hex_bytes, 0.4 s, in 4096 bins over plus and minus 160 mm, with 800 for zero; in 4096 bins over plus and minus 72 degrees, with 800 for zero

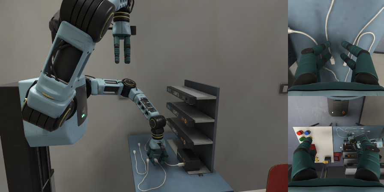R -82 -11 684, 0 100 0, -14 0 99, 112, tips 19 -66 131, 19 66 131, -19 66 131, -19 -66 131. L 73 525 887, 0 100 -2, -97 0 -24, 24, tips 19 20 131, 19 -20 131, -19 -20 131, -19 20 131. Base. Camera 564, 0 18 98, 100 0 0

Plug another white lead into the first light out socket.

7FF80180080080080000080080080080080080080080080080080080071C79A8078038057E5C8E800800800800800800800800800800800800800800800
